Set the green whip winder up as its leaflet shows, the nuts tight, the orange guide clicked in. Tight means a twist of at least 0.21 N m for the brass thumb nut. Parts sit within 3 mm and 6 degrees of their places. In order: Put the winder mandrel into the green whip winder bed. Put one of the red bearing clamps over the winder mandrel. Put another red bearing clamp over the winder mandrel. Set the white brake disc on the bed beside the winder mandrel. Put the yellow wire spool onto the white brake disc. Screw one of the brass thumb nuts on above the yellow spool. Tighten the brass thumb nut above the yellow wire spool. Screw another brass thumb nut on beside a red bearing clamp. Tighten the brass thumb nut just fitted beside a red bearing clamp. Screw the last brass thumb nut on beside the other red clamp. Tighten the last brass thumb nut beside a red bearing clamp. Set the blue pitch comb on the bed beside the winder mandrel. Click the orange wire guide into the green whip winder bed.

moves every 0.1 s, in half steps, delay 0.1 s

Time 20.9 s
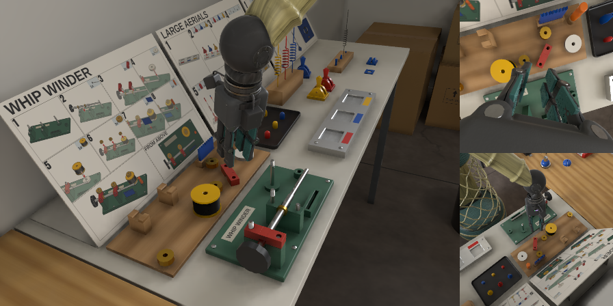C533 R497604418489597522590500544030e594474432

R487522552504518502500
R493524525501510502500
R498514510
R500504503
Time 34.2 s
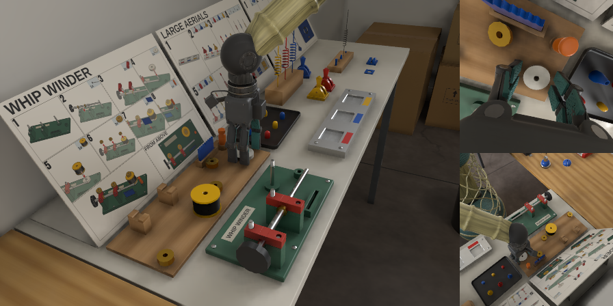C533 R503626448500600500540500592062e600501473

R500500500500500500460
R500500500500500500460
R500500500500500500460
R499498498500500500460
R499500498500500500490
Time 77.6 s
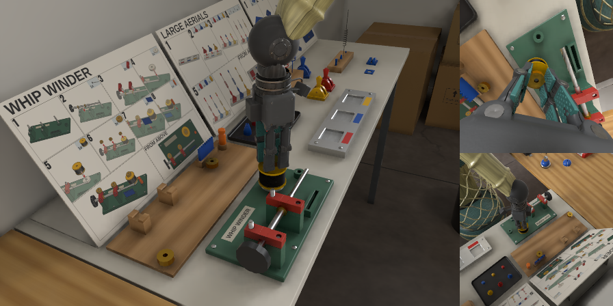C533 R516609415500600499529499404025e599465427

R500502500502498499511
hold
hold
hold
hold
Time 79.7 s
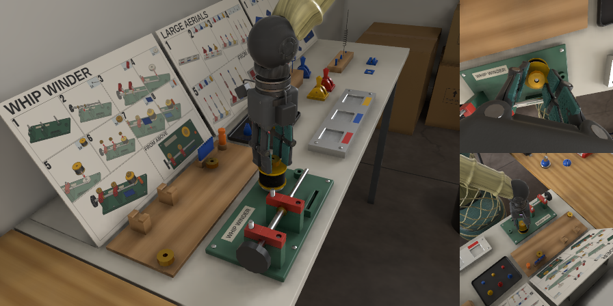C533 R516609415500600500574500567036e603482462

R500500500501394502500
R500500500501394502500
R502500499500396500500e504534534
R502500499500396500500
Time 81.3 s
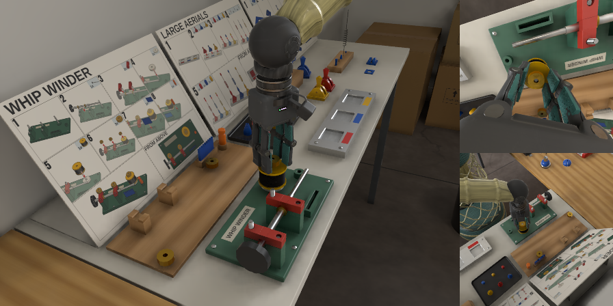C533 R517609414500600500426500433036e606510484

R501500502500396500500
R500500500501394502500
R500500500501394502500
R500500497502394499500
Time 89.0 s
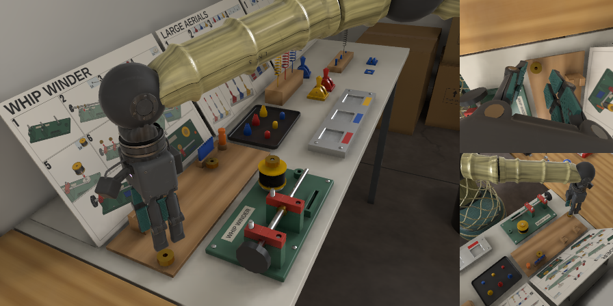C533 R467611368501600500440500580044e572533422

hold
R500520500
R502540499
R502550499
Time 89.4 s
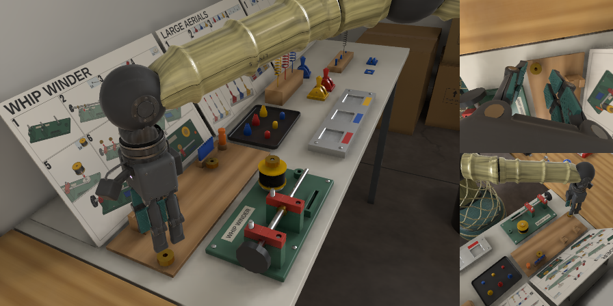C533 R467613367500600500440500580044e572536422

R502548499
R502542499
R500530500
R500516500
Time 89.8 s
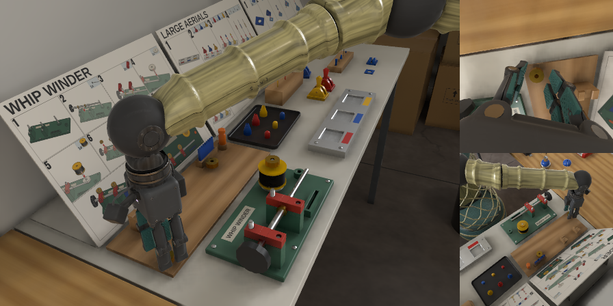C533 R467623367500600500441500580044e572541421

hold
hold
hold
hold
R500500500500500500460
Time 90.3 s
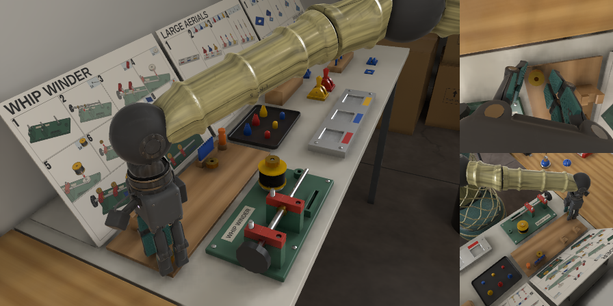C533 R467624367500600500441500580044e572541421

R500500500500500500460
R502500499500500500460
R500500500500500500473
hold
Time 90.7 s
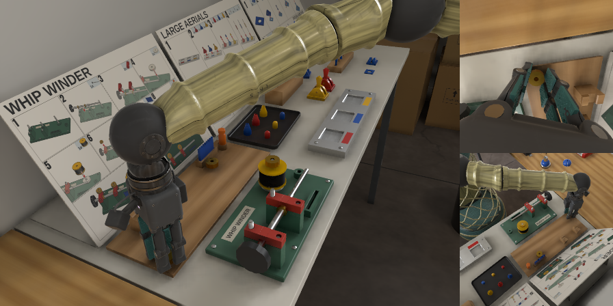C533 R467624367500600500441500580026e572541421

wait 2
R502474499
R502446499
R504420502500494500500
R508412501500484500500
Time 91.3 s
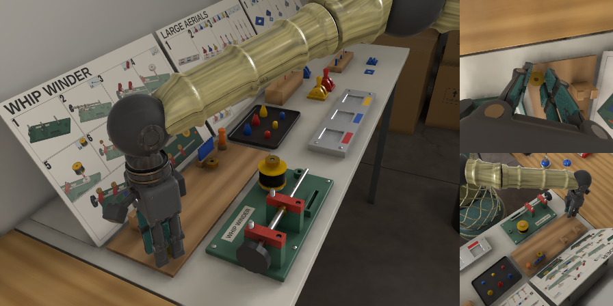C533 R467617367500600500440500580026e572535423

R523422501500454500500
R538440501500424500500
R548466503500406500500
R551484503499398498500
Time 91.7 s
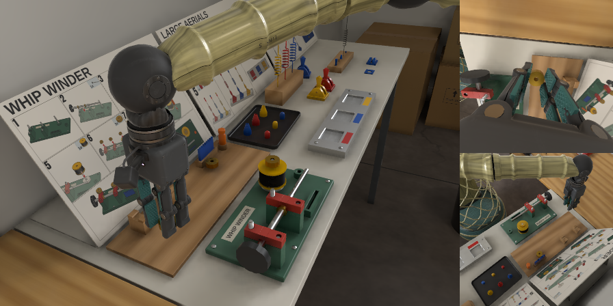C533 R473602368499600500413499550026e575526432

R552496502500396497500
R551496503502396499500
R552496502500396500500
R552494502500398500500
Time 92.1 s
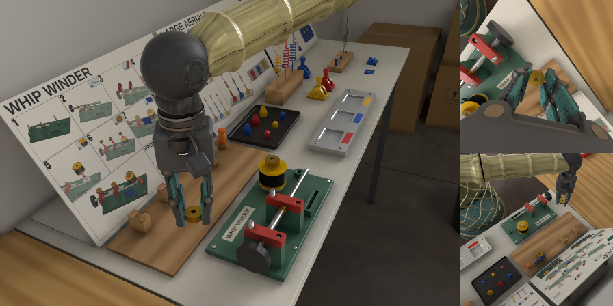C533 R484600368499600500403499475026e579525443

R551496503502398499500
R549496502502396499500
R551496500502396499500
R549496502502400499500
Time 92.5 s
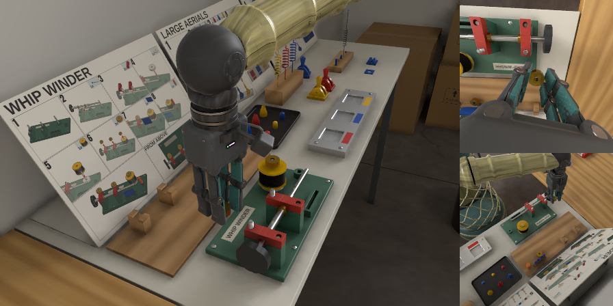C533 R495599368499600500448499415026e582525452

R544500501502414499500
R534504502500432497500
R521508500499458498500
R508512501500480500500
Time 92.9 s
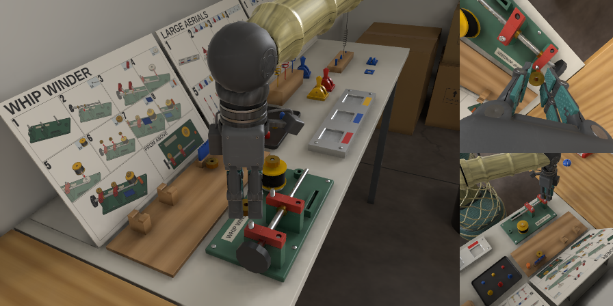C533 R503599369500600500504500400026e584526457

R503512500
R500510500
hold
hold
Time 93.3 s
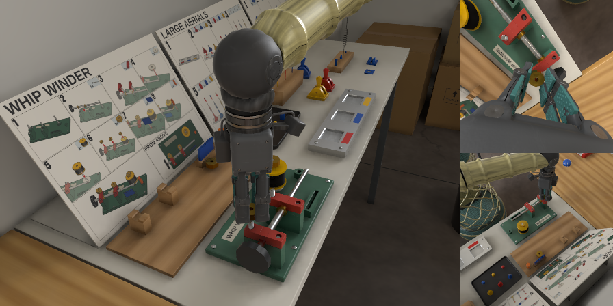C533 R504602369500600500509500400025e584527457

hold
R500506497
R500512497
R500512497
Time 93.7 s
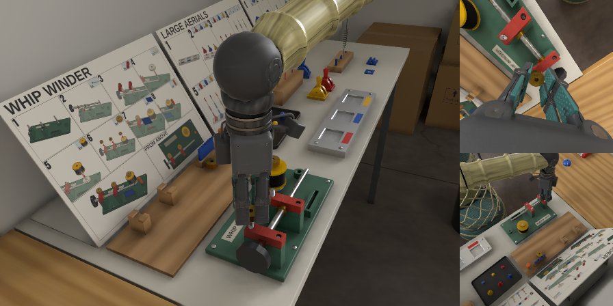C533 R504603369500600500508500400025e584528457

R500510500
R500512500
R500514500
R500510500
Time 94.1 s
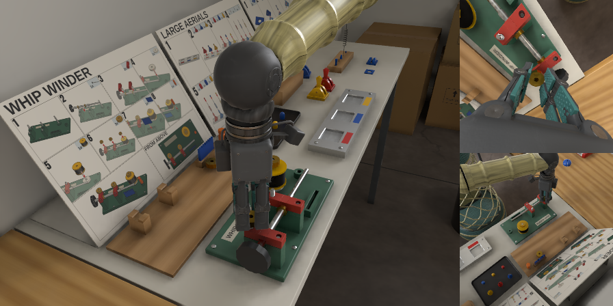C533 R504606369500600500508500400025e584529457

hold
hold
R500504500499542498500
R500504500499584498500
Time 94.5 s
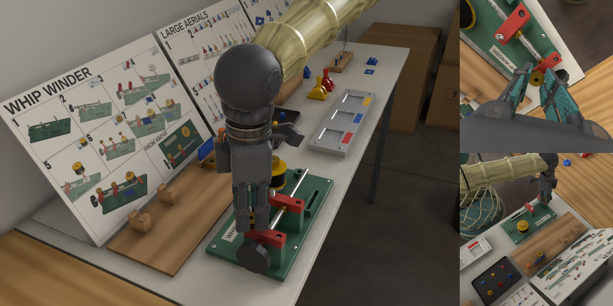C533 R504606369500600500497500400025e584529457

R500504500500602500500
R500504500500602500500
R500504500498602501500
R500504500498604501500
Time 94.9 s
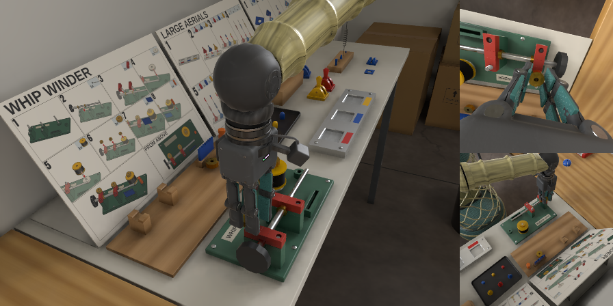C533 R504606369500600500430500429025e584525456

R500504500499604498500
R500502500499602498500e500492497
R500502500500604500500
R500502500500604500500
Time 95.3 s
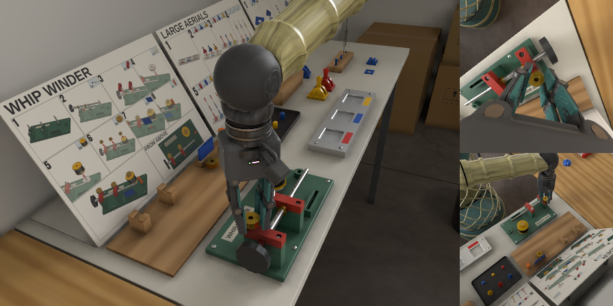C533 R504606369500600500400500497025e584523455

R500502500500602500500
R499502498500602500500
R500502500499602498500
R500502500497604500500
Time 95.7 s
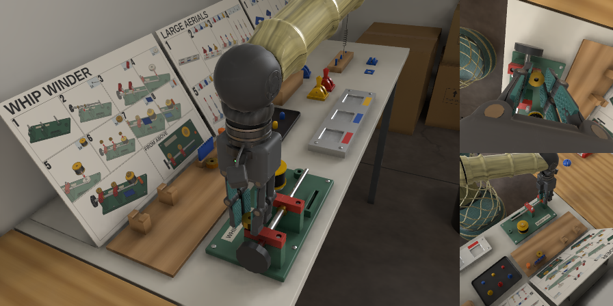C533 R504606369500600500426500567025e584519454

R500502500500606500500
R500502500500608500500e499486493
R500502500499608498500
R500502500499606498500
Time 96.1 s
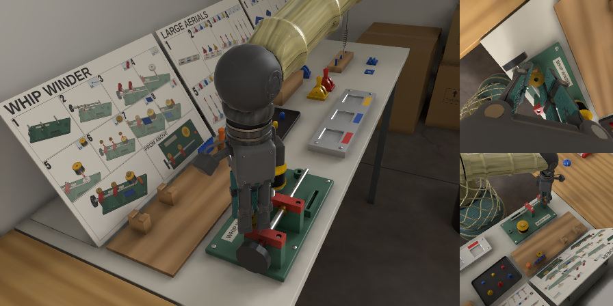C533 R504606369500600500496500600025e584515453

R500502500500606500500
R500502500500608500500
R500502500499608498500
R500502500500608500500
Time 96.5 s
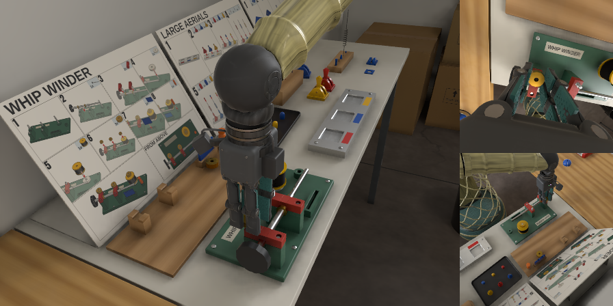C533 R504606369500600500568500573025e584510450

R500502500500606500500
R500502500500606500500
R500502500500606500500
R500502500499608498500
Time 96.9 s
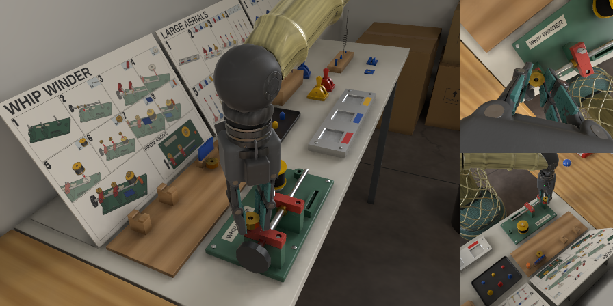C533 R504606369500600500600500502025e585503446

R499502498499586498500
R499502498500546500500
hold
hold
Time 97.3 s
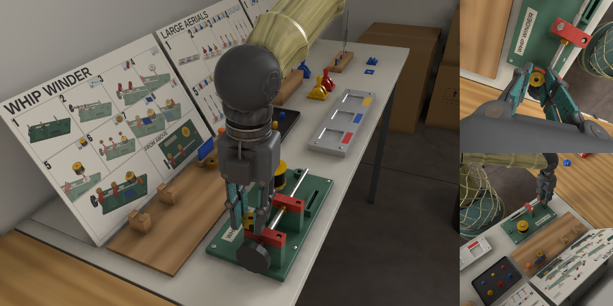C533 R504606369500600500593500463025e585499443

R500502500500498500511
hold
hold
hold
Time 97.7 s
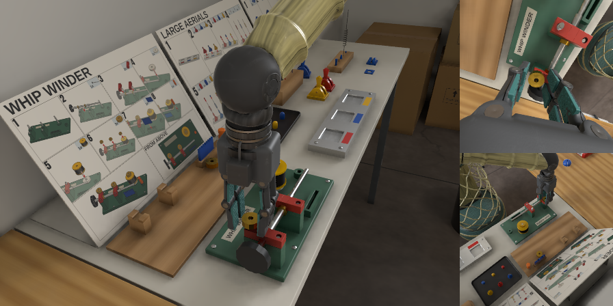C533 R504607369500600500593500463036e585500444

R499498498500496500500
R499500498500460500500
R500500500500418500500
R501500502501398502500
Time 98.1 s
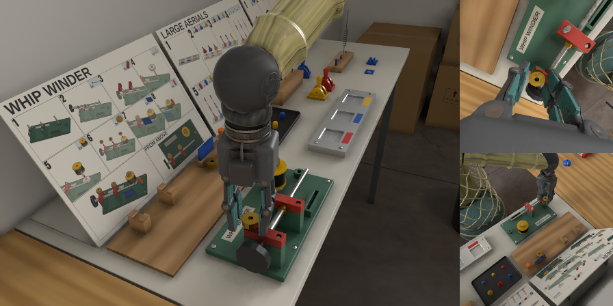C533 R504607369500600500600500492036e585502445

R501500502501394502500
R502500499501392502500
R499500498500392500500
R500498500500394500500
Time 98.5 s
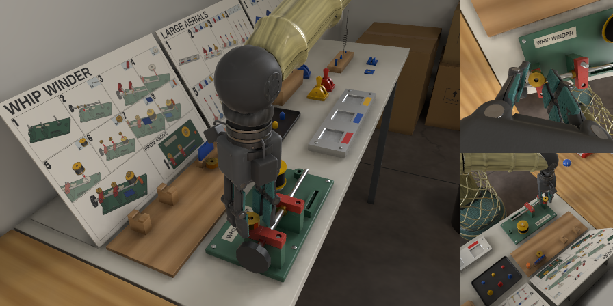C533 R504606369500600500575500566036e584509449

R500500500500394500500
R502500499501394502500
R502500499501394502500
R500500500501394502500
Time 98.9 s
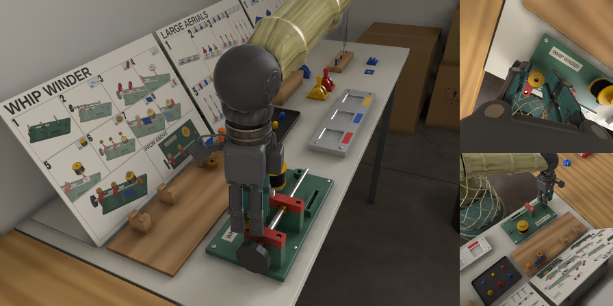C533 R504606369500600500506500600036e584514452

R500500500500394500500
R500500500500392500500
R500500500500394500500
R500498500501396502500
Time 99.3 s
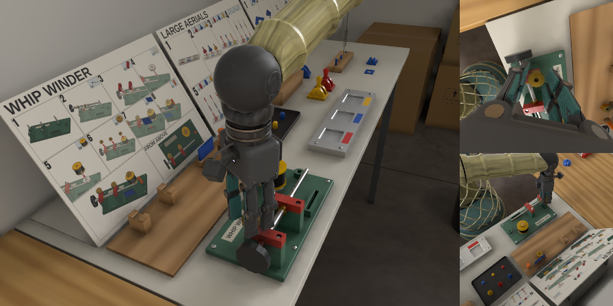C533 R504606369500600500433500574036e584519454

R500500500501396502500
R500500497500398500500
R502500499500398500500
R500500500501398502500
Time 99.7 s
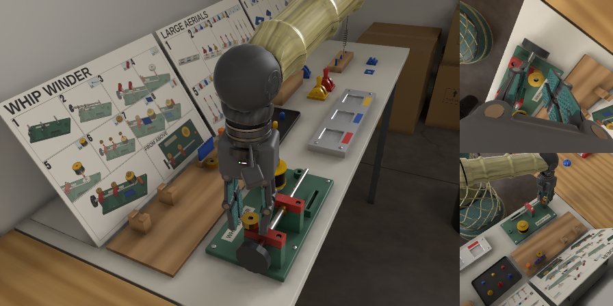C533 R504606369500600500400500507036e584522455

R500500500501398502500
R502500499500398500500
R500500500500400500500e498524504
R500500500501398502500
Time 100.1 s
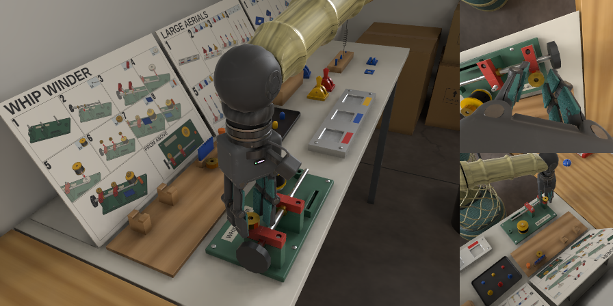C533 R504606369500600499422500437036e584526457

R500500500501398502500
R500500500501398502500
R500500500500398500500
R500500500502414499500
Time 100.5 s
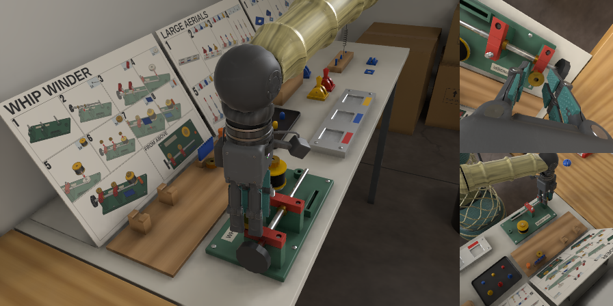C533 R504606369500600499487499401036e584529457

R500500500501452502500
hold
R502498499500500500500
hold
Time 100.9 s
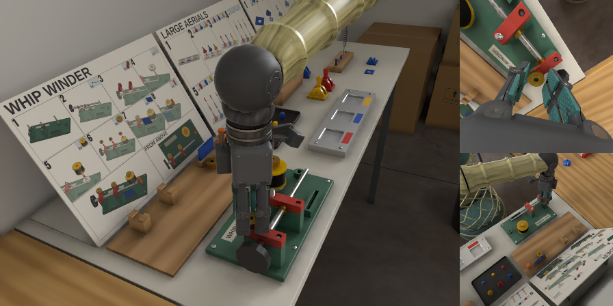C533 R504606369500600500509500400036e584529457

R500500500500500500464
R500500500500500500500
hold
hold
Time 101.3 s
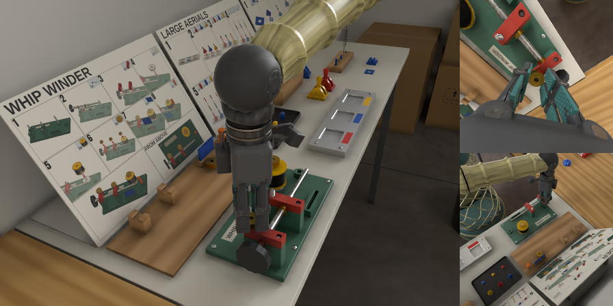C533 R504606369500600500508500400026e584529457

R500500500500516500500
R500500500500554500500
R500500500500588500500
R500500500500600500500
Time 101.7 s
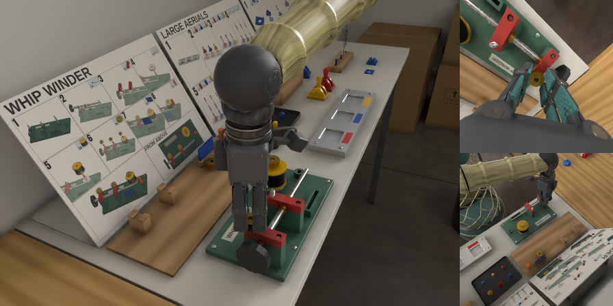C533 R504606369500600500473500404026e584528457

R500500500499602498500
R500500500499602498500e501496502
R500500500500600500500
R500500500500600500500
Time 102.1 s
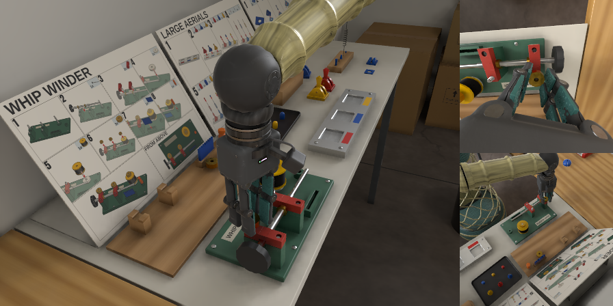C533 R504606369500600500414500449026e584526456

R500500500500602500500
R500500500500602500500
R500500500500602500500
R500500500500602500500
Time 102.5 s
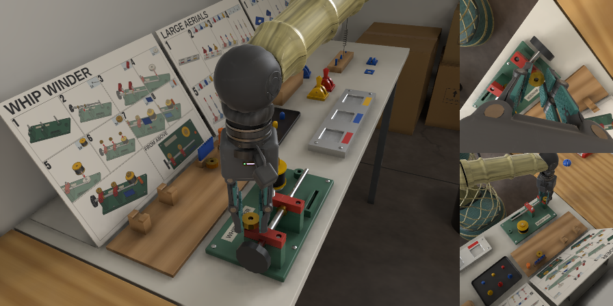C533 R504606369500600500402500522026e584522455

R500500500499602498500
R500500500499604498500
R500500500500606500500
R500500500500606500500
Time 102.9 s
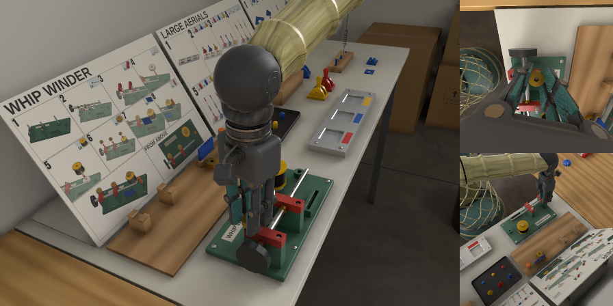C533 R504606369500600500446500584025e584518454

R500500500500606500500
R500500500500606500500
R500500500500606500500
R500500500499606498500
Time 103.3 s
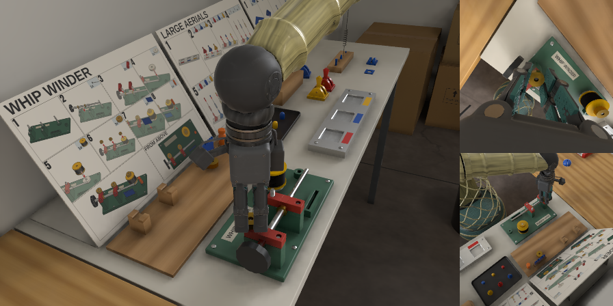C533 R504606369500600500521500598025e584513452

R500500500499606498500
R500500500500608500500e501480489
R500500500500608500500
R500500500500608500500
